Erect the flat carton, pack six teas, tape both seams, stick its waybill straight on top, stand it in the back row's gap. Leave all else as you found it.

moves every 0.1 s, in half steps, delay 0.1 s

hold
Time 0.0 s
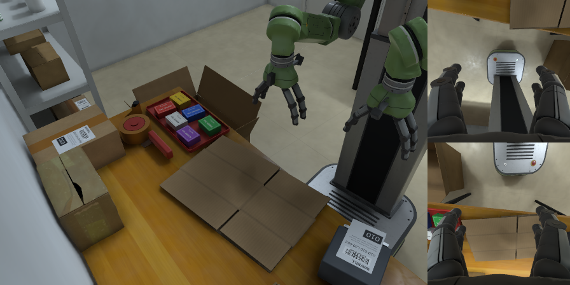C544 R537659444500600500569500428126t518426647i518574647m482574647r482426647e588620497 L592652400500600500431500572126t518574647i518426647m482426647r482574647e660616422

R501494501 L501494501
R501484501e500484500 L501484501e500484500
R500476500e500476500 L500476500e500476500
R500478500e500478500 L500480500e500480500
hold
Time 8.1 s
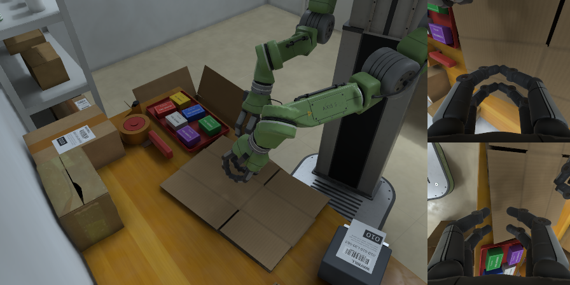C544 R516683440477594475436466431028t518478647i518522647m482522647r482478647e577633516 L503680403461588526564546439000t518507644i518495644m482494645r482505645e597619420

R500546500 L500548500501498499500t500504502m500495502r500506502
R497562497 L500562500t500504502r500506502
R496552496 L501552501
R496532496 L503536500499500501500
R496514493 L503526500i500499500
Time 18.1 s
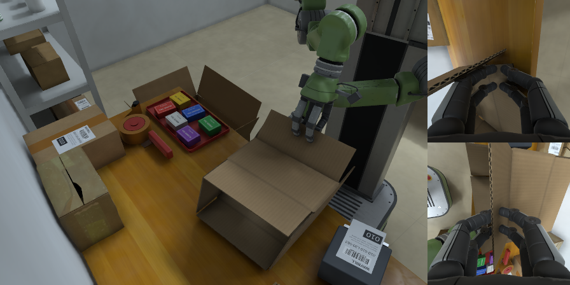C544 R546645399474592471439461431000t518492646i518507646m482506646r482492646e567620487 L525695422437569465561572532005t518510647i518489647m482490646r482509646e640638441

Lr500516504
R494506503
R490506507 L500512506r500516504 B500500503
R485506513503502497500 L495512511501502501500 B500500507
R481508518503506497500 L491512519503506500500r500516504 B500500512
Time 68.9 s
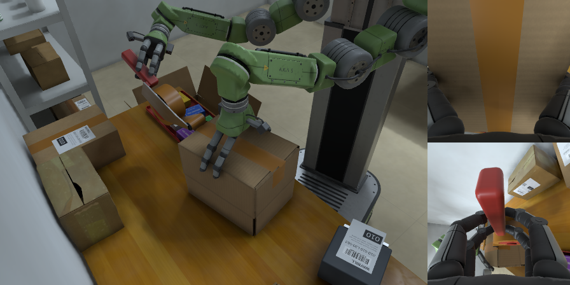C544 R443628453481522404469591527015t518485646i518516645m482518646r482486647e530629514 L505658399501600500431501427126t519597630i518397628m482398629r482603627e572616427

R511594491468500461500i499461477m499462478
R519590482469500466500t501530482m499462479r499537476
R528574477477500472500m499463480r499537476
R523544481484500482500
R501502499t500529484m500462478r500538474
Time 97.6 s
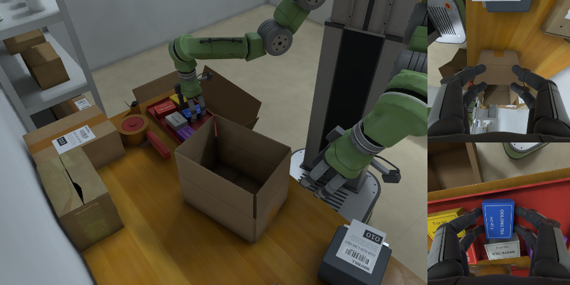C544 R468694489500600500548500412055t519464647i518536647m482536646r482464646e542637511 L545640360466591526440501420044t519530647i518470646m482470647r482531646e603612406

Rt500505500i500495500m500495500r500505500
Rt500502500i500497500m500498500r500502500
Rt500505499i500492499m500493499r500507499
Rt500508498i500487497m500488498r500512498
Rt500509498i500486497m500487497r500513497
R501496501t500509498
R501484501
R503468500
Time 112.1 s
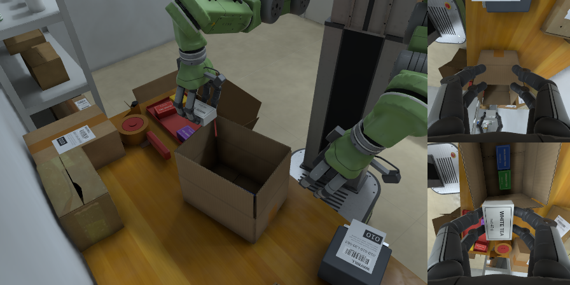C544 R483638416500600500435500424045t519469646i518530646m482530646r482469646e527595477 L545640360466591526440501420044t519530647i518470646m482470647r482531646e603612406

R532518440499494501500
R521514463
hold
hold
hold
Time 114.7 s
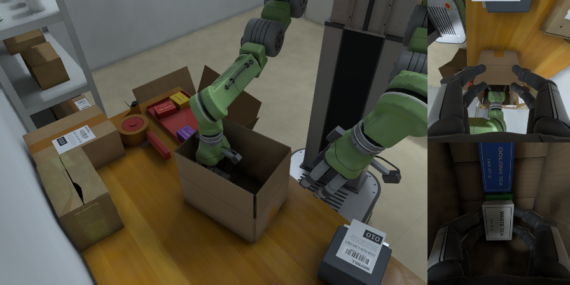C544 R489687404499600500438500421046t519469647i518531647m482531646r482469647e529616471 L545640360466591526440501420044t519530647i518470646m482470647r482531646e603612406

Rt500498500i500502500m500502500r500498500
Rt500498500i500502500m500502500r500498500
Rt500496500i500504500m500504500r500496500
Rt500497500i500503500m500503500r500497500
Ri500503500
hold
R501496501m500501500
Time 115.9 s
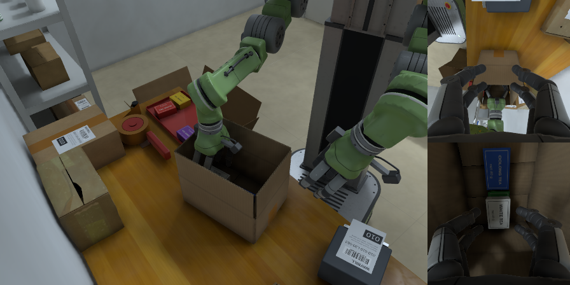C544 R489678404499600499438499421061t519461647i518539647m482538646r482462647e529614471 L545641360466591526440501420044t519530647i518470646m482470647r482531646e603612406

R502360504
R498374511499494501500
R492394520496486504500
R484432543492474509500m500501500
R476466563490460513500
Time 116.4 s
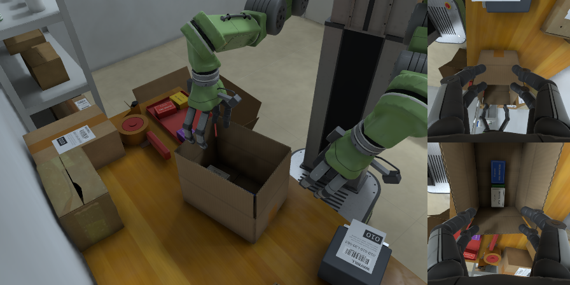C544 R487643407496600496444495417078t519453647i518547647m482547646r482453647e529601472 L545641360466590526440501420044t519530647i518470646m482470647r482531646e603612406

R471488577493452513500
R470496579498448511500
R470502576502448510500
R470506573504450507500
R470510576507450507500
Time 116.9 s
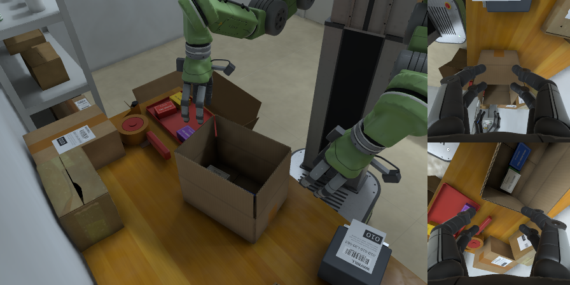C544 R480641426490599488486487402079t519453647i518547647m482547646r482453647e532608486 L545640361466590526440501420044t519530647i518470646m482470647r482531646e603612406

R468514577507448507500
R470524576507450504500
R472538570507452504500
R475568562509458503500
R478594553510464498500
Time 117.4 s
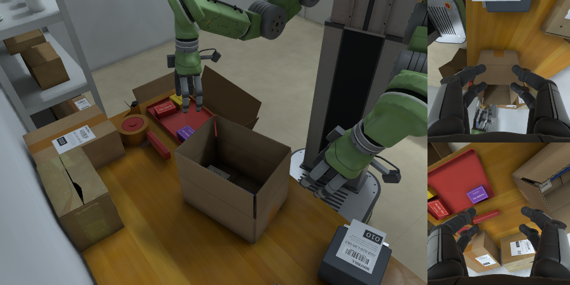C544 R471648445490599489531493405079t519453647i518547647m482547646r482453647e532615496 L545640360466591526440501420044t519530647i518470646m482470647r482531646e603612406

R479610549511466494500
R480618547511466494500
R480616547513468493500
R483604542513472493500
R489562526507482496500
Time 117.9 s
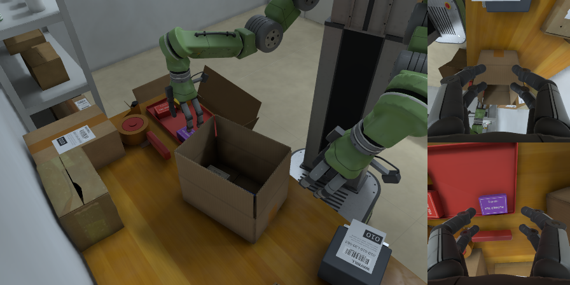C544 R466675456498600496556498417079t519453647i518547647m482547646r482453647e531628499 L545640360466591526440501420044t519530647i518470646m482470647r482531646e603612406

R499522510
hold
hold
hold
hold
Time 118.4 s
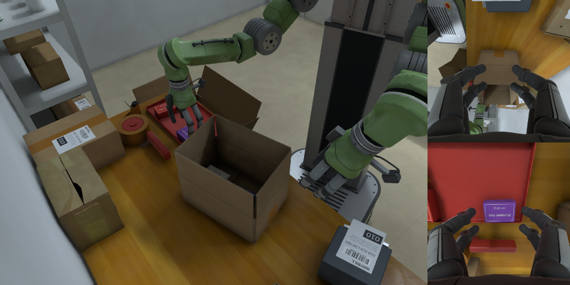C544 R465683460500600499562499422079t519453647i518547647m482547646r482453647e531630500 L545640360466591526440501420044t519530647i518470646m482470647r482531646e603612406

R501498499
hold
R501498499
hold
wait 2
R503528500
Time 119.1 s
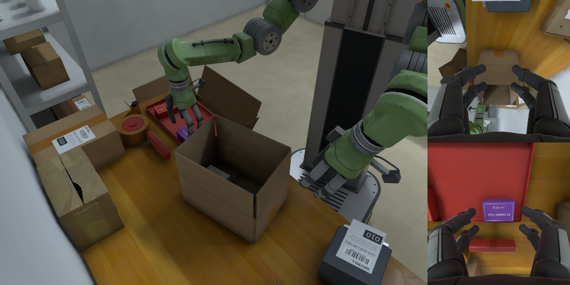C544 R465683459500600499562499421079t519453647i518547647m482547646r482453647e530630499 L545640360466591526440501420044t519530647i518470646m482470647r482531646e603612406

R503554500501502501500
R503556500
R501538501t500503500i500497500m500497500r500503500
R501520501500500500500t500505500i500495500m500494500r500505500
Rr500505500
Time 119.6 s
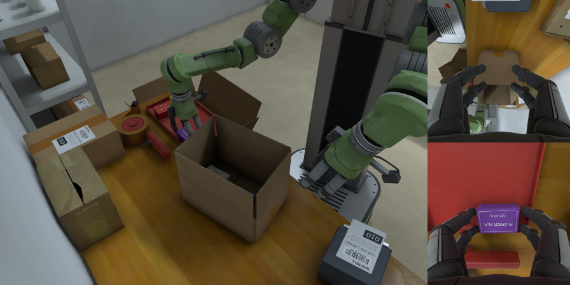C544 R465694459500600500561500421076t519454647i518546647m482546646r482454647e531633499 L545640360466591526440501420044t519530647i518470646m482470647r482531646e603612406

Rt500504500i500495500m500495500r500505500
Rt500502500
Rt500505500i500491500m500491500r500509500
Rt500509499i500486499m500486499r500514499
Rt500509499
R501496501r500514498
R501484501
R503466500
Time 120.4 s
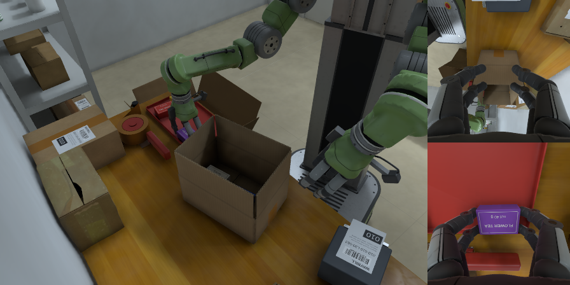C544 R465694459500600500561500421067t519458646i518541647m482541647r482458647e531633499 L545640360466591526440501420044t519530647i518470646m482470647r482531646e603612406

R504442498m500487498
R505420494500504500500
R510410487500508500500
R514408480500512500500
R518408475501516499500
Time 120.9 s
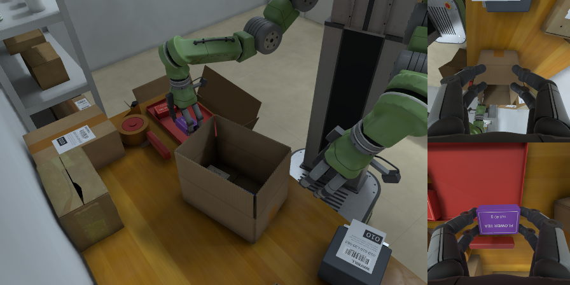C544 R466678457499600500559500419066t519458646i518541647m482541646r482459647e531628499 L545640360466591526440501420044t519530647i518470646m482470647r482531646e603612406

R519410471500516497500
R517412470500516497500
R519412471500518500500
R520412470500520500500
R524416465500520500500
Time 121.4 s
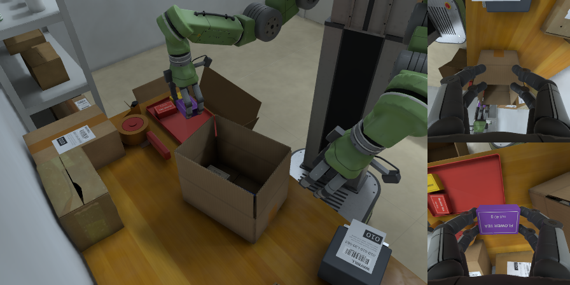C544 R470655450500600500547500411066t519458646i518541647m482541646r482459647e529615495 L545640360466591526440501420044t519530647i518470646m482470647r482531646e603612406

R527428457501524499500
R531444450500530497500
R538464439499536499500e499468469
R543480431500540500500
R547492424500544500500
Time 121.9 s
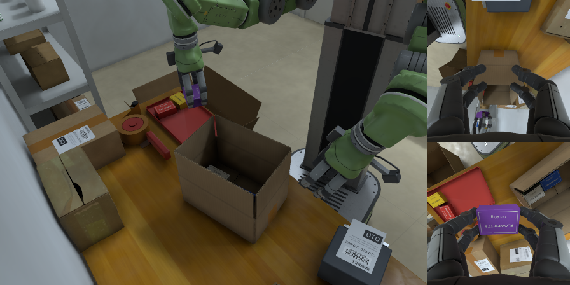C544 R477639439500600501527500404066t519458646i518541647m482541646r482459647e530600489 L545640360466591526440501420044t519530647i518470646m482470647r482531646e603612406

R549496422499546501500
R549500422497544500500
R547498424497544500500
R546498425499544499500
R546498425499544499500
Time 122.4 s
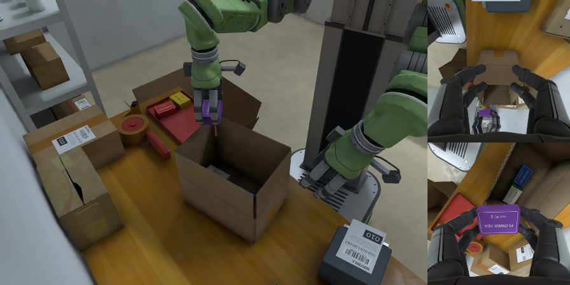C544 R490638416500600501483501401066t519458646i518541647m482541646r482459646e531595479 L545640360466591526440501420044t519530647i518470646m482470647r482531646e603612406

R547502424499546501500e505488447
R549506425499544501500e507494446
R545512429497540500500e507500449
R538516439497536500500e506506456 Le497498497
R523514467497522500500
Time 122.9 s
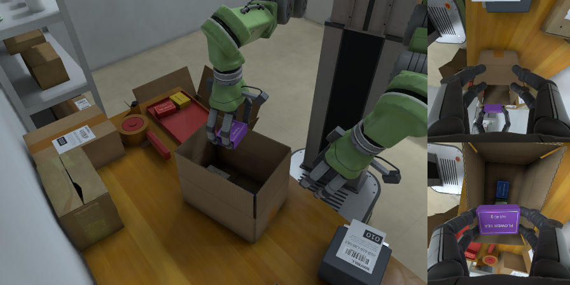C544 R501639398500600501449501414066t519458646i518541647m482541646r482459646e533591465 L545641360466591526440501420044t519530647i518470646m482470647r482531646e603612406

R508504491
hold
hold
hold
hold
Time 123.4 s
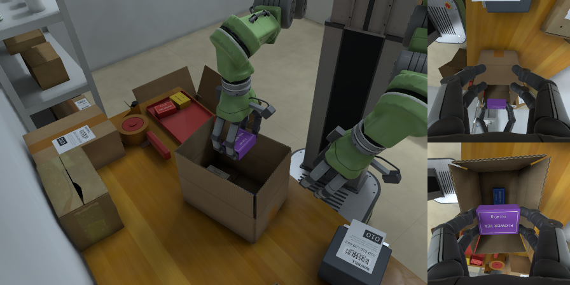C544 R505641391500600500438500422066t519458646i518541647m482541646r482459646e534592462 L545640360466591526440501420044t519530647i518470646m482470647r482531646e603612406

R499500504
hold
hold
hold
R500540503
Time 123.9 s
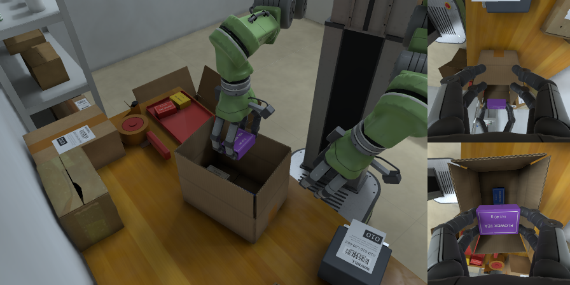C544 R505641392500600500438500421066t519458646i518541647m482541646r482459646e534592462 L545640360466590526440501420044t519530647i518470646m482470647r482531646e603612406

R501582501
R500604503
R501600501
R500598503
R501594501
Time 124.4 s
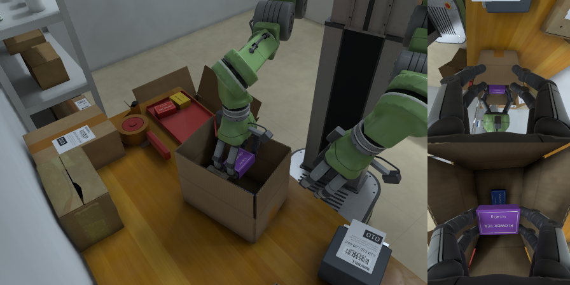C544 R505660391501600500438501422066t519458646i518541647m482541646r482459646e534602463 L545641360466591526440501420044t519530647i518470646m482470647r482531646e603612406

R500596503
R501594501
R500570503
R500540503
R500518503
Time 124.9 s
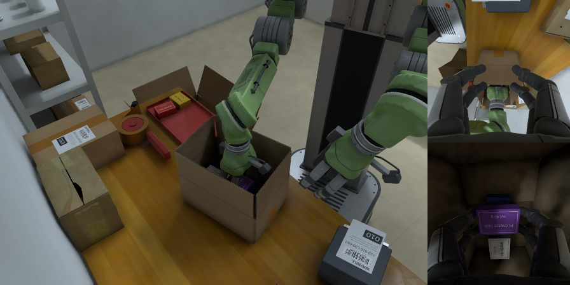C544 R505683391501600500438501422066t519458646i518541647m482541646r482459646e534612462 L545640360466591526440501420044t519530647i518470646m482470647r482531646e603612406

R501508501t500506500i500491499m500491499r500509499
Rt500502500i500497500m500497500r500503500
Rt500499500i500501500m500501500r500499500
Rt500499500i500501500m500501500r500499500
Rt500498500i500502500m500502500r500499500
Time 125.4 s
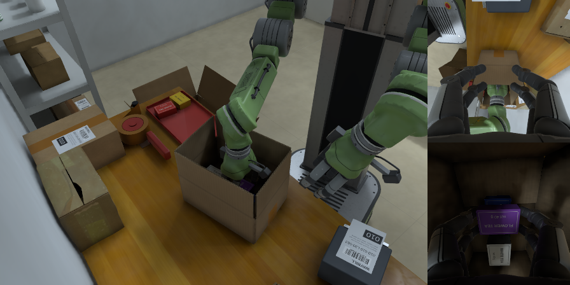C544 R505687391500600500438500421068t519457647i518542647m482542646r482458647e534613462 L545640360466590526440501420044t519530647i518470646m482470647r482531646e603612406

Rt500498500i500502500m500502500r500498500
Rt500495500i500505500m500505500r500496500
Rt500497500m500504500r500496500
Ri500503500
Rr500499500
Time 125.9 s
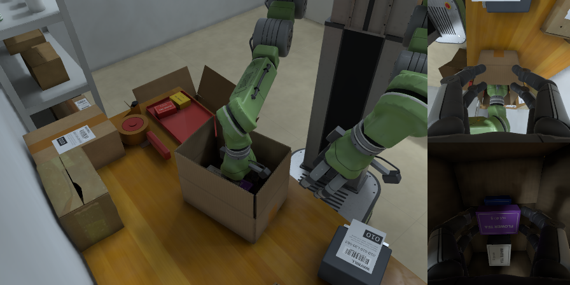C544 R505687391500600500438500421076t519453647i518545647m482546646r482454647e534613462 L545640360466590526440501420044t519530647i518470646m482470647r482531646e603612406

R500496503
R500480503
R500456503t500503500i500498500m500497500r500503500
R500414503t500509500i500492500m500491500r500508500
R502382504t500501500i500498500m500497500r500502500e499458499
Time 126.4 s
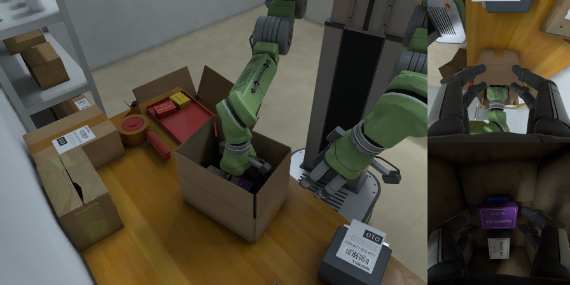C544 R505681391500600500438500421076t519454647i518546647m482546646r482454647e534611463 L545641360466590526440501420044t519530647i518470646m482470647r482531646e603612406

R500362503t500505500i500492500m500492500r500508500e497448492
R499360504t500503500i500497500m500497500r500503500
R491374516503496500500i500495500m500495500r500505500
R480400536503490500500t500501500i500499500m500499500r500501500
R460438569501480499500t500504499i500493499m500493499r500507499
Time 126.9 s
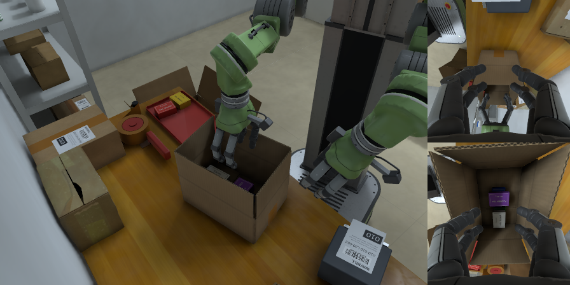C544 R504647393500600500440500420062t519461647i518539647m482538647r482461647e534598464 L545641360466591526440501420044t519530647i518470646m482470647r482531646e603612406

R442474599501470499500t500502500i500498500m500498500r500502500
R433494618501464499500t500503500i500496500m500496500r500504500
R430500621501464499500t500500501i500501500m500502500r500499500
R429500622503464500500r500499500e486524561
R427504624503462500500m500502500e486526556
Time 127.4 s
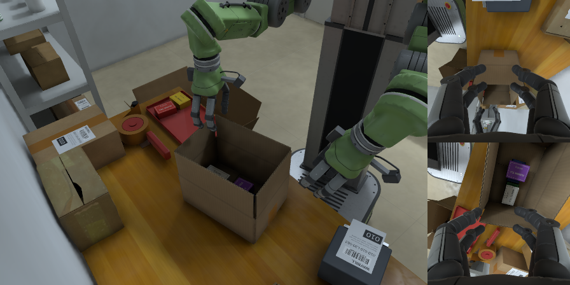C544 R488642419501600499464499407056t519464647i518536647m482535646r482465646e531599479 L545640361466590526440501420044t519530647i518470646m482470647r482531646e603612406

R427514624503462500500
R429528620501464501500
R434546614501466501500
R438562607503466500500
R441570604503468500500e490542534
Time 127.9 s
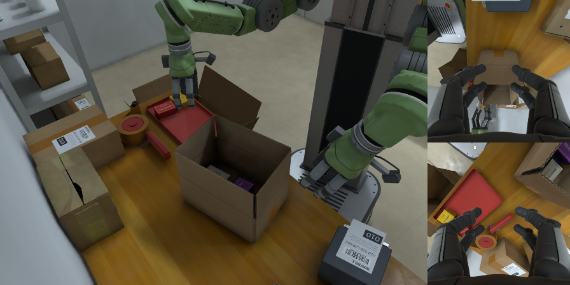C544 R470649450501600500496500400057t519463647i518537646m482537646r482464646e529608494 L545640360466590526440501420044t519530647i518470646m482470647r482531646e603612406

R442572602501468501500
R441572604501468501500
R438572607500468503500
R437574608500468503500
R438574607501468501500
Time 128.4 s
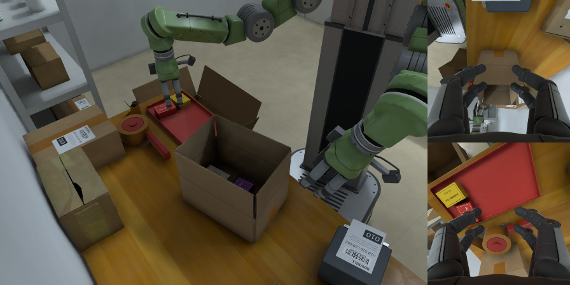C544 R454668477501600500525499403057t519463647i518537646m482537646r482464646e525619502 L545640360466591526440501420044t519530647i518470646m482470647r482531646e603612406

R441570604501468501500
R448562594500472503500
R466538559500482503500
R489512523
hold
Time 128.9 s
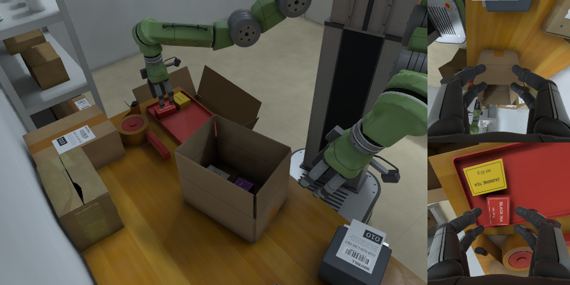C544 R441683498501600499546499411057t519463647i518537646m482537646r482464646e517626509 L544640361466591526440501420044t519530647i518470646m482470647r482531646e603612406

hold
R501498499
hold
R503516500
R504544498501500501500
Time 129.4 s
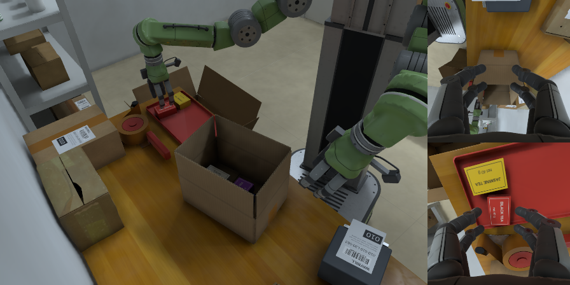C544 R441683497500600500546500411057t519463647i518537646m482537646r482464646e517626509 L545640360466591526440501420044t519530647i518470646m482470647r482531646e603612406

R506556497
R503546497
R501528499t500506499i500495500m500495500r500505500
hold
R503500503499500501500i500495500
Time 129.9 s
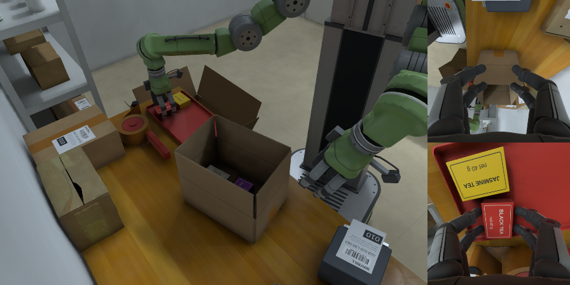C544 R442694497500600501546501411053t519466647i518535647m482535646r482465646e518630508 L545640360466591526440501420044t519530647i518470646m482470647r482531646e603612406

R503498503t500504500i500495500m500495500r500505500
hold
Rt500506499i500491498m500491498r500509498
Rt500509498i500486497m500487497r500513497
hold
R503490500
R503476500i500488497
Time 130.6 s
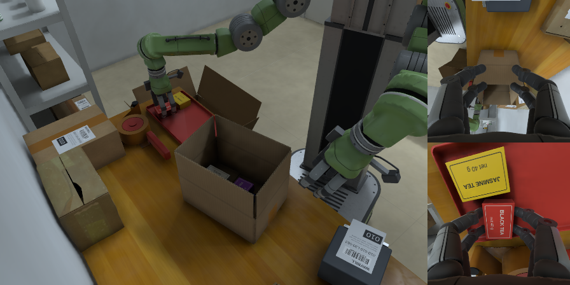C544 R442694497500600500546500411045t519470646i518531646m482530646r482469646e518630509 L545640360466591526440501420044t519530647i518470646m482470647r482531646e603612406

R504450493500502500500
R511420480500506500500
R521408460500514500500
R535418437500522500500
R546428419500530500500
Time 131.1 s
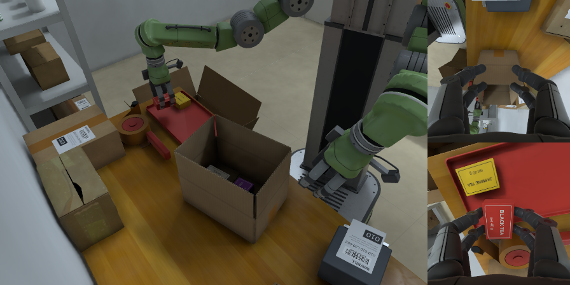C544 R444680493499600500542501409045t519470646i518530646m482530646r482469646e520626507 L545640361466591526440501420044t519530647i518470646m482470647r482531646e603612406

R548430411500532497500
R548430408500532497500
R548430408499534499500
R551430408499534499500
R551430408499534499500
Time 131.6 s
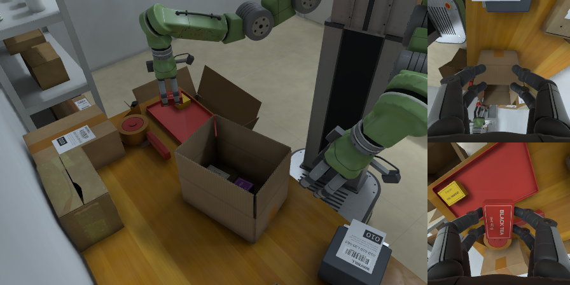C544 R454663472499600501518501402045t519470646i518530646m482530646r482469646e525616501 L545640360466591526440501420044t519530647i518470646m482470647r482531646e603612406

R550430407499532499500e502450463
R548432411500532497500e499450460
R547436409499532499500
R550442407499534499500
R554456402499536499500e500464450
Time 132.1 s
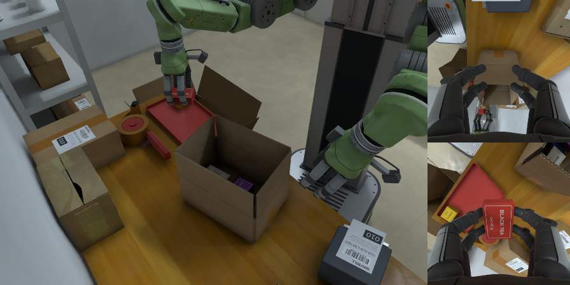C544 R467644446499600501485501401045t519470646i518530646m482530646r482469646e526603491 L545640360466591526440501420044t519530647i518470646m482470647r482531646e603611406

R554472399500536500500
R555488398500538500500
R555494398497538500500
R552506401497536500500
R551518405497534500500
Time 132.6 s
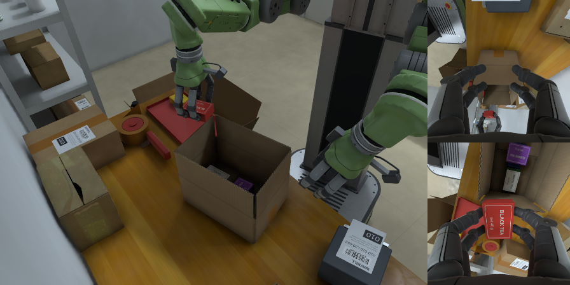C544 R481638419500600501453501412045t519470646i518530646m482530646r482469646e527594478 L545641360466591526440501420044t519530647i518470646m482470647r482531646e603612406

R540520428497526500500
R519512465499514501500
hold
hold
R500498506
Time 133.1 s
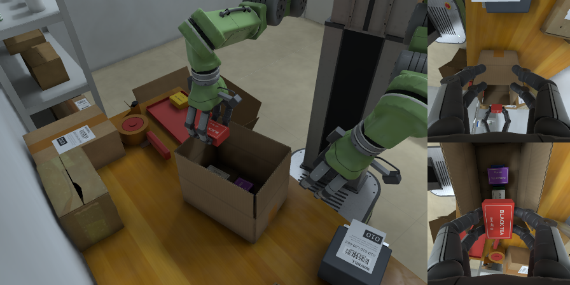C544 R489641403500600501438501422045t519470646i518530646m482530646r482469646e528592469 L545641360466590526440501420044t519530647i518470646m482470647r482531646e603612406

R500498503499500499500
R501506501
R500546503
R500590503e499556501
R499610504
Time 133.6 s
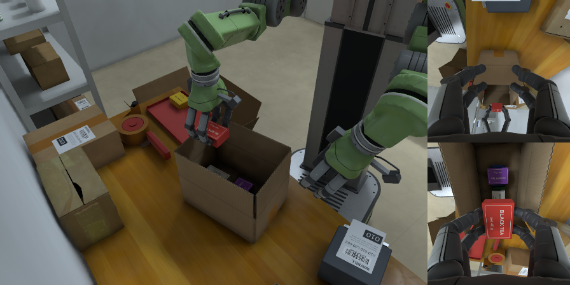C544 R489645403500600501438501422045t519470646i518530646m482530646r482469646e528594469 L545640360466591526440501420044t519530647i518470646m482470647r482531646e603612406

R497608503
R497608503499498501500
R502608504
R502578504
R501544501
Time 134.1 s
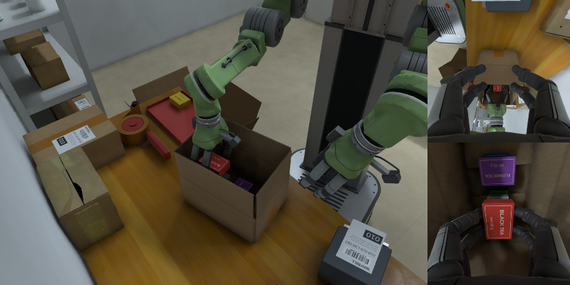C544 R489674404501600501438501421045t519470646i518530646m482530646r482469646e528609470 L545640360466591526440501420044t519530647i518470646m482470647r482531646e603612406

R500518503
R501506501t500507498i500491498m500492498r500509498
Rt500502500i500497500m500497500r500503500
R501500501t500499500i500501500m500501500r500499500
Rt500498500i500501500m500501500
Rt500498500i500502500m500502500r500498500
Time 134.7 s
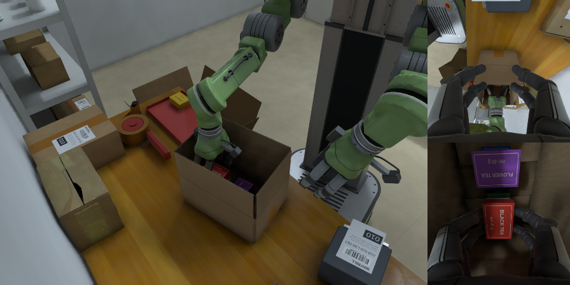C544 R489680404500600501438501421047t519469647i518531647m482531646r482469647e528612470 L545640360466591526440501420044t519530647i518470646m482470647r482531646e603612406

Rt500498500i500502500m500502500r500498500
Rt500497500i500504500m500504500r500496500
Rt500497500i500503500m500503500r500497500
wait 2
R500494503t500499500i500501500m500501500r500499500
R500478503
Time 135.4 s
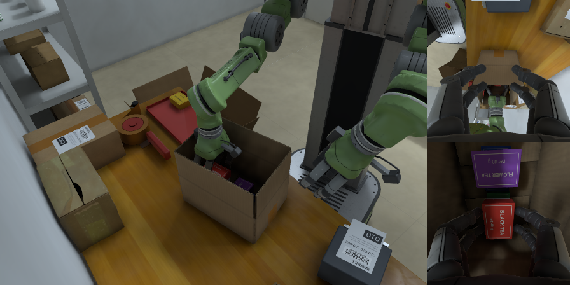C544 R489681404500600501438501421055t519464646i518536646m482535646r482464646e528612470 L545640360466591526440501420044t519530647i518470646m482470647r482531646e603612406

R500454503
R501410501
R501372501e497450494
R500354506e494440492
R496362516
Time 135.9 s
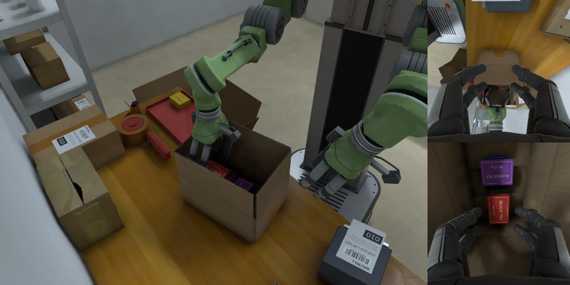C544 R489663404500600500438500421057t519464646i518536646m482536646r482464646e528605470 L545641360466591526440501420044t519530647i518470646m482470647r482531646e603612406

R486398544501504499500
R476440579501506499500
R467474611501508499500
R461492626501508499500e504526569
R460510630501508499500
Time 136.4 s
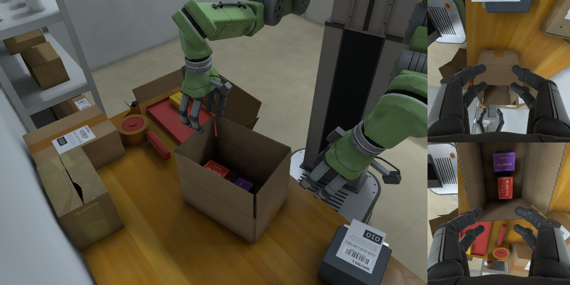C544 R484641418500600500435500424057t519464646i518536646m482536646r482464646e529596479 L545641360466590526440501420044t519530647i518470646m482470647r482531646e603612406

R460526627503508500500
R463540621503508500500
R465556616503508500500
R465562613503508500500
R465562613500506500500
